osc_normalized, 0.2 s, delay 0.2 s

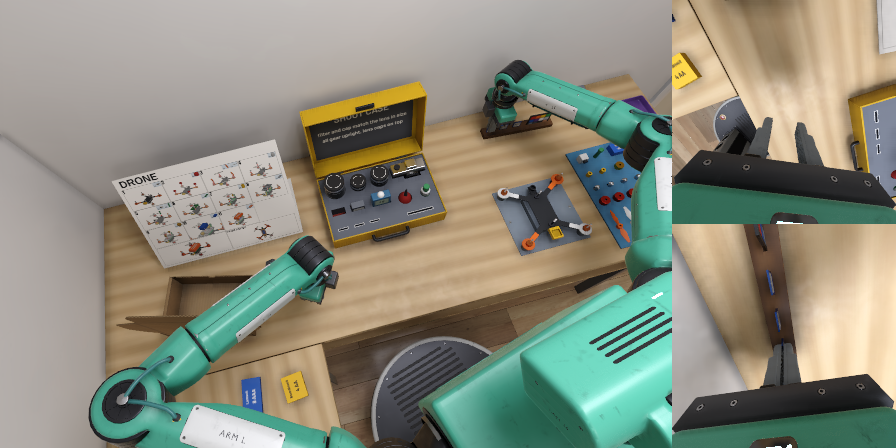R 674 -508 37, 0 0 -100, -95 32 0, 1. L 462 195 152, 0 0 -100, 70 -71 0, 32. Base. Camera 189 226 1097, 39 -14 -91, -49 -87 -8

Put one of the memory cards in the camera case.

[0.001, -0.003, 0.075, 0.000, 0.000, 0.000, 1.00, 0.000, 0.000, 0.000, 0.000, 0.000, 0.000, 0.42, 0.000, 0.000, 0.000]
